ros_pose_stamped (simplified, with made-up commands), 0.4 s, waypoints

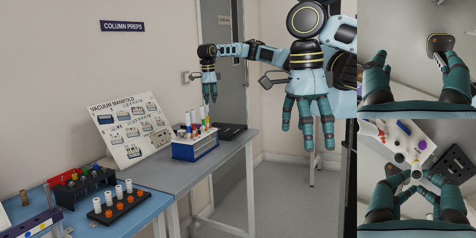R 443 -284 224, 0 0 -100, 10 -100 0, 16, tips 19 -15 130, 19 16 130, -19 6 128, -19 -5 128. L 291 418 265, 0 0 -100, 0 -100 0, 112, tips 19 66 131, 19 -66 131, -19 -66 131, -19 66 131. Base. Camera 510 972 451, 7 -97 -23, -99 -5 -9
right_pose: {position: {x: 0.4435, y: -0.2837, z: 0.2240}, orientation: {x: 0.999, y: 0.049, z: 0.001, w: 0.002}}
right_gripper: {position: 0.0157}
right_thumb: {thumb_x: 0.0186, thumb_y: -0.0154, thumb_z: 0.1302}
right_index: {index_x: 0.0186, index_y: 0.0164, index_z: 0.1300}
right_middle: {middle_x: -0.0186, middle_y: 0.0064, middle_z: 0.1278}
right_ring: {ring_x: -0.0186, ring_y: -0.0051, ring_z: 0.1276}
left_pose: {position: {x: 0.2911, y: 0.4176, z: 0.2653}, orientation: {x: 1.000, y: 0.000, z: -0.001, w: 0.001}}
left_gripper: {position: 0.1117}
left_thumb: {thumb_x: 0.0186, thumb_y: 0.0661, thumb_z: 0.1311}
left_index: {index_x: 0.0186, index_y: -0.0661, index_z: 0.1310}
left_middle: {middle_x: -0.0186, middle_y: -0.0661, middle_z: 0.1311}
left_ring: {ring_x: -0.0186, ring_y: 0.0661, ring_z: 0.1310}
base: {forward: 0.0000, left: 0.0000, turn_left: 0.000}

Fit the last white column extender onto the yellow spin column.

right_pose: {position: {x: 0.4429, y: -0.2828, z: 0.2195}, orientation: {x: 0.999, y: 0.049, z: -0.002, w: -0.002}}
right_gripper: {position: 0.0008}
right_thumb: {thumb_x: 0.0186, thumb_y: -0.0038, thumb_z: 0.1258}
right_index: {index_x: 0.0186, index_y: -0.0018, index_z: 0.1226}
right_middle: {middle_x: -0.0186, middle_y: -0.0033, middle_z: 0.1234}
right_ring: {ring_x: -0.0186, ring_y: 0.0046, ring_z: 0.1224}
left_pose: {position: {x: 0.2909, y: 0.4174, z: 0.2654}, orientation: {x: 1.000, y: 0.000, z: -0.001, w: 0.001}}
base: {forward: 0.0002, left: -0.0002, turn_left: 0.000}
